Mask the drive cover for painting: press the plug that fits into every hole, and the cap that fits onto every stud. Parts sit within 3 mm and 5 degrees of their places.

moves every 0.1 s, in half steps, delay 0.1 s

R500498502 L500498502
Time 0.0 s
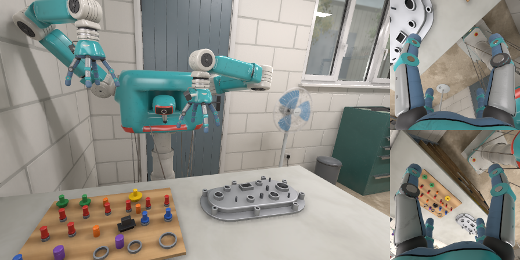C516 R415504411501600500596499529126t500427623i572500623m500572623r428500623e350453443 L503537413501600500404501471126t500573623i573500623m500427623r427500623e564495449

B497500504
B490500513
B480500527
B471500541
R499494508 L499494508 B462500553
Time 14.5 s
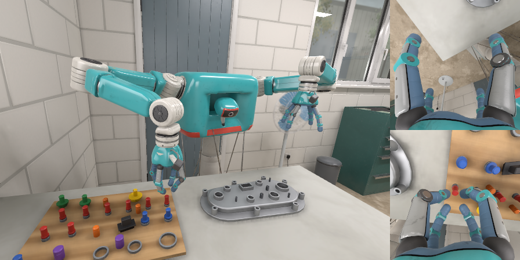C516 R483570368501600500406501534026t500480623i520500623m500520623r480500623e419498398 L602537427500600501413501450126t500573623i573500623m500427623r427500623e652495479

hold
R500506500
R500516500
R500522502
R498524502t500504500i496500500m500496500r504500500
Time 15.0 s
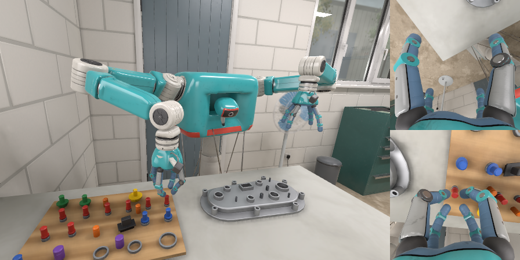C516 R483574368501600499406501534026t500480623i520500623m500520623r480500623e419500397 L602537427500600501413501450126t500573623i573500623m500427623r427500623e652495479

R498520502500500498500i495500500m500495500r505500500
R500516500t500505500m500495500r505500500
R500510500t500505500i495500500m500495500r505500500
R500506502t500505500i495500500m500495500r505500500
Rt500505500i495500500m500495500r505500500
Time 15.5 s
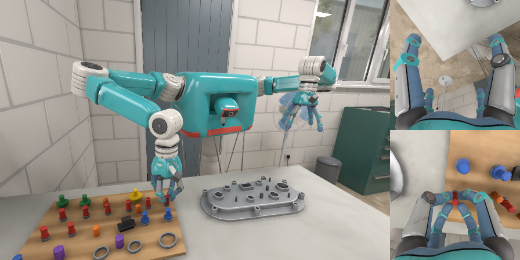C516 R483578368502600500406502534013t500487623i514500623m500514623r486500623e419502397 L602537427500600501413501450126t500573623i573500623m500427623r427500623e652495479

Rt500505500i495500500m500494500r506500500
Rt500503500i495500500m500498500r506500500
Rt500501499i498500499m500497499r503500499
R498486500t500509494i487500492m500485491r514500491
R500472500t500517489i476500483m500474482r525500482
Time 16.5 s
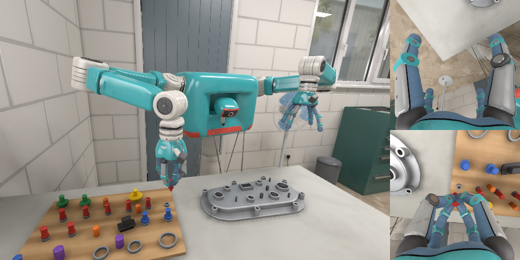C516 R489563367501600499408502539005t500492622i509500622m500511623r490500623e422498396 L602537427501600500413501450126t500573623i573500623m500427623r427500623e652495479

R581474485500516498500e561508456
R593488482500516498500
R597502483498516500500
R583516486498516500500
R563526490498514498500
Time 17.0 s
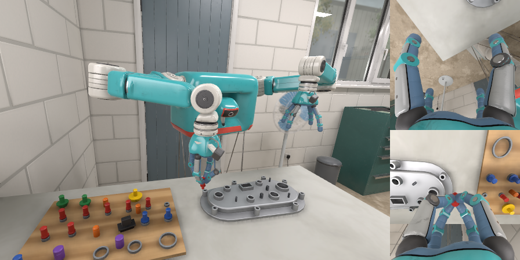C516 R513562363502600499414502552005t500492622i509500622m500511623r490500623e441503384 L602537427500600500413501450126t500573623i573500623m500427623r427500623e652495479

R534526494498512498500
R512520499498508500500
R502510502
hold
hold
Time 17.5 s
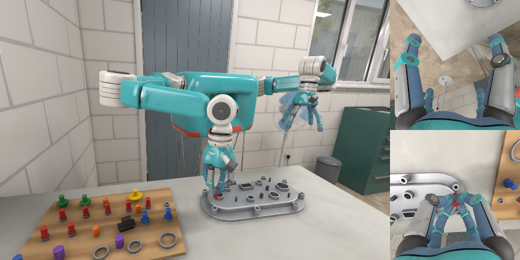C516 R518566362502600498418503557005t500492622i509500622m500511623r490500623e446506382 L602537427500600501413501450126t500573623i573500623m500427623r427500623e652495479

hold
hold
R498506500504500502500
R498516500510500505500
R500522500510500505500
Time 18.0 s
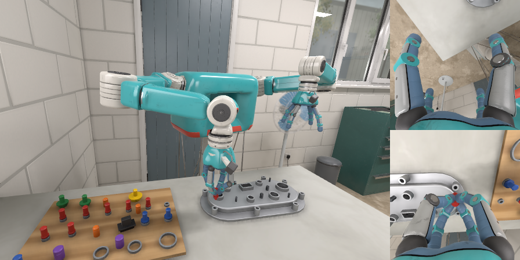C516 R517568362500600501418500557005t500492622i509500622m500511623r490500623e447507382 L602537427500600500413501450126t500573623i573500623m500427623r427500623e652495479

R500522500506500502500
R498518500504500502500
R498512502
R500508502
R500508502
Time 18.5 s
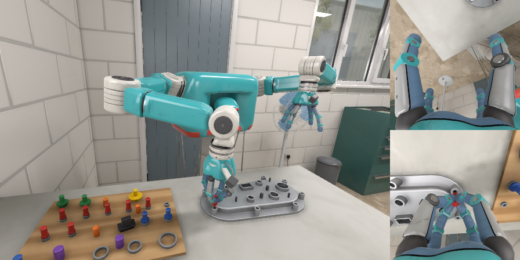C516 R517573361499600505418496557005t500492622i509500622m500511623r490500623e449510381 L602537427500600501413501450126t500573623i573500623m500427623r427500623e652495479

R498510502
R498512502i473501479m499469475r530501475
R498514502i473501479m499469475r530501475
R496518504i473501480r530501476 L498498500
R494520504502500502500
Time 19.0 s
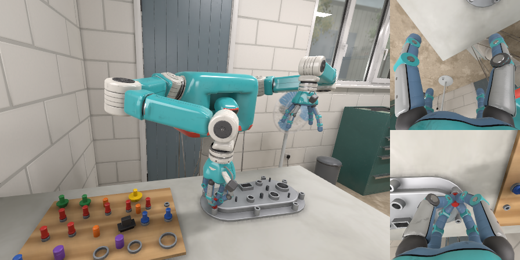C516 R517576361499600505418497557005t500492622i509500622m500511623r490500623e449511381 L602537427500600500413501450126t500573623i573500623m500427623r427500623e652495479

R494520504i473501480m499469476r530501476
R494520506i473501480m499470476r530501476
Rt500519486i472500478m500470477r529500477
hold
hold
R494514506t500510494i485500491m500483490r516500490
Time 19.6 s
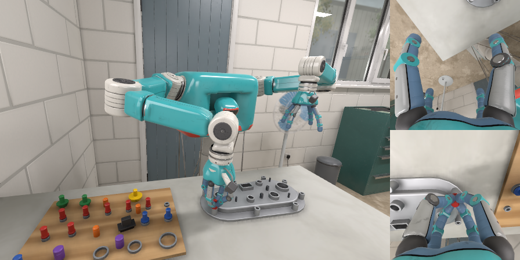C516 R517576361499600505418496557005t500492622i509500622m500510623r490500622e449511381 L602537427500600500413501450126t500573623i573500623m500427623r427500623e651495479

R496508504t500500501i500500501m500499500r501500500
R496504504t500499500i501500500m500501500r499500500
R498500504500500500500t500498500i502500500m500502500r498500500
Rt500497499i503500499m500503499r497500499
R498498502t500492500i508500500m500508500r492500500
R498494502t500489500i511500500m500509500r491500500
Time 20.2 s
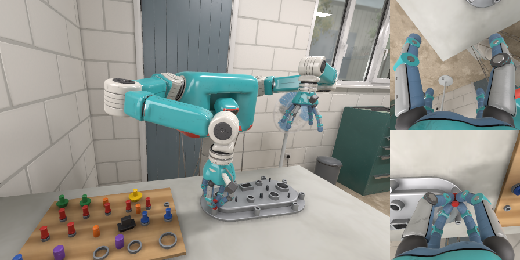C516 R517577362499600505418496557012t500488622i512500622m500514623r487500622e449511381 L602537427500600501413501450126t500573623i573500623m500427623r427500623e651495479

R498490502t500491501i509500501
R500482500i505500501
R498472500t500499501
R486458503
R468452506500496500500
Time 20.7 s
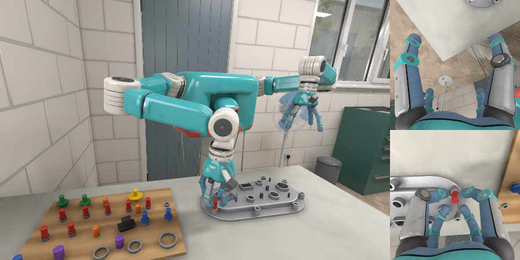C516 R517572361499600505418496557030t500478623i522500623m500522623r479500623e447509382 L602537427500600501413501450126t500573623i573500623m500427623r427500623e651495479

R437460506498484500500t500506498i491500497m500491497r508500497
R411472508498476498500t500502500i498500500m500498500r502500500
R397484511498472498500t500508497i489500495m500489496r511500496
R391494511498470498500t500498501i503500502m500502502r498500502
R391500511498468498500i503500501m500503501
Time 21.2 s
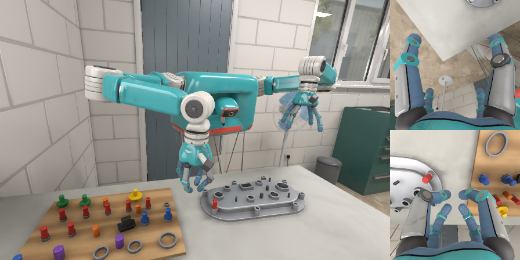C516 R496565363499600503409498541018t500484622i515500621m500515621r485500621e427501391 L602537427500600501413501450126t500573623i573500623m500427623r427500623e651495479

R393502509498468498500m500505502
R407508508498470498500r497500501
R427514507498472498500
R456518505498476500500
R480518503498482500500
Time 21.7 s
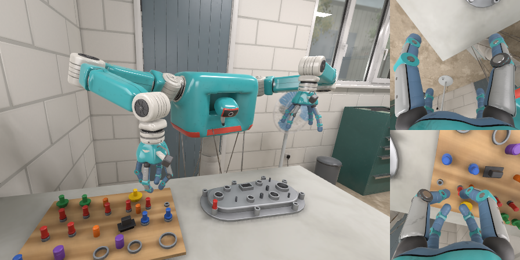C516 R472568364501600501401501515026t500480623i520500623m500519623r480500623e413494404 L602537427500600501413501450126t500573623i573500623m500427623r427500623e651495479

R492510501
hold
R500498502500500500500
hold
hold
hold
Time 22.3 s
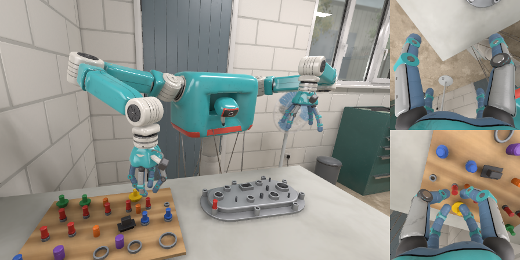C516 R471570364501600500400501509026t500480623i520500623m500519623r480500623e413494404 L602537427500600501413501450126t500573623i573500623m500427623r427500623e651495479

R500506502
R500516502
R500524500
R500526500t500505500i496500500m500496500r505500500
R500522502
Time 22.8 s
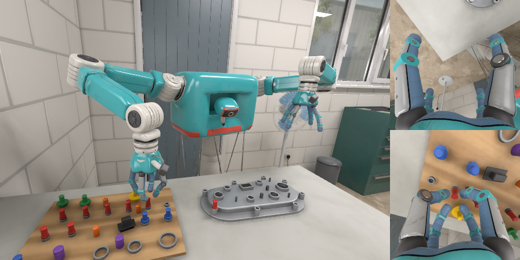C516 R471575364501600500400501509025t500481623i519500623m500519623r481500623e413497403 L602537427500600501413501450126t500573623i573500623m500427623r427500623e651495479

R500516502t500506500i496500500m500495500r506500500
R498512502t500506500i495500500m500495500r506500500
R498506502t500505500i495500500m500495500r506500500
Rt500505500i495500500m500495500r506500500
R500498500t500506500i495500500m500495500r506500500
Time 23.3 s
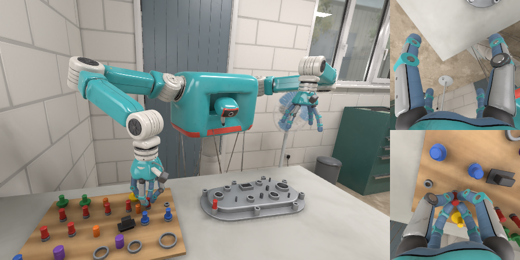C516 R471579364501600500400501509010t500489624i513500623m500513623r489500624e414498403 L602537427500600501413501450126t500573623i573500623m500427623r427500623e651495479

Rt500501500i495500500m500499500r502500499
R500496500t500505497i493500496m500492496r509500495
R500488500t500514491i481500488m500480487r521500486
R500476502t500521485i472500478m500471478r530500477
R504456504t500516489i478500485m500477484r524500483
